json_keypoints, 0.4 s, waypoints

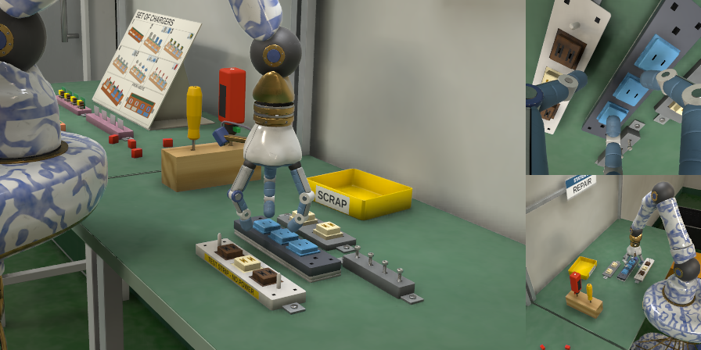R 273 -321 64, 0 1 -100, 91 -42 0, 62, tips 0 -39 147, 34 20 146, -34 20 147. Base. Camera -674 -937 467, 80 53 -28, 56 -83 3
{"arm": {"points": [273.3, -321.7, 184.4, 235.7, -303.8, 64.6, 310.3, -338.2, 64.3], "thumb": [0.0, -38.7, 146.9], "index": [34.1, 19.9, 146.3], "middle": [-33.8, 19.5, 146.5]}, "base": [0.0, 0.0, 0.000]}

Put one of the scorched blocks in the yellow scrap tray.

{"arm": {"points": [220.3, -295.3, 176.7, 189.5, -280.4, 56.8, 250.8, -308.6, 56.5], "thumb": [0.0, -31.5, 146.4], "index": [27.7, 15.8, 145.8], "middle": [-26.8, 15.4, 146.0]}, "base": [0.7, 0.4, 0.000]}
